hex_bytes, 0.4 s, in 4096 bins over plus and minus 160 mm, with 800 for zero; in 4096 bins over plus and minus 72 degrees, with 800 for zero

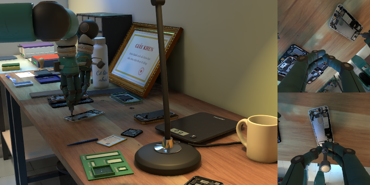R -229 326 1196, 0 100 0, 58 -1 -82, 4, tips 0 -11 145, 12 10 146, -12 11 146. L -230 339 1341, -20 95 -24, -34 -29 -89, 0, tips 0 5 145, 12 -3 147, -12 -5 146. Base. Camera 391, -1 25 97, 100 2 0

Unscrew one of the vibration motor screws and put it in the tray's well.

8007FD810800800800FFF800800800800800800800800800800800800800800800FFF800800800800800800800800800800800800
